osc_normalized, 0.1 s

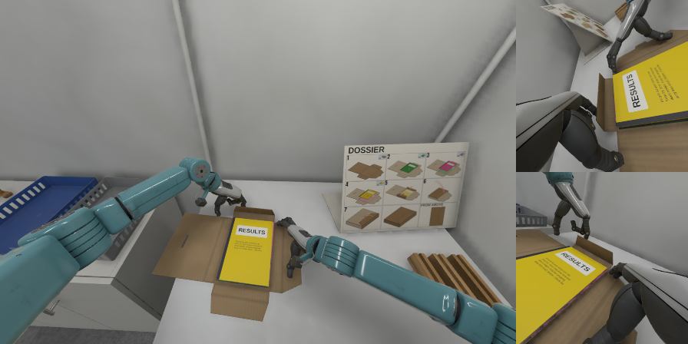R 440 -76 850, 1 43 -91, 99 10 5, 96, tips 16 -37 106, 21 130 107, 5 131 108. L 562 104 890, -5 11 -99, -40 91 12, 48, tips 16 -4 123, 14 -91 124, 6 -43 74. Base. Camera 137 1 1421, 77 1 -64, 1 -100 0

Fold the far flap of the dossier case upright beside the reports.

[0.000, 0.000, 0.000, 0.000, 0.000, 0.000, -1.00, 0.000, 0.000, 0.000, 0.000, 0.000, 0.000, 0.000, 0.000, 0.000, -0.031, 0.000, 0.010, 0.002, 0.005, 0.039, 0.04, 0.000, 0.000, 0.000, 0.000, 0.000, 0.000, 0.000, 0.000, 0.000, 0.000, 0.000, 0.000]
